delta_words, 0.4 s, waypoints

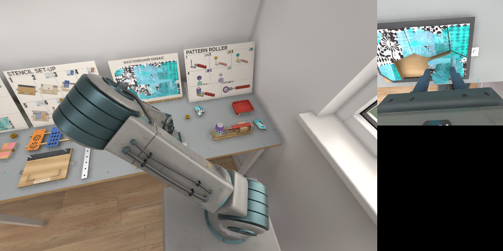R -101 716 367, 0 100 0, 97 0 24, 44. Base. Camera 1564, 0 82 58, 100 0 0

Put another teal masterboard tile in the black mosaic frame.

R left 3 down 7 tipaway 0 close 1 B500500500
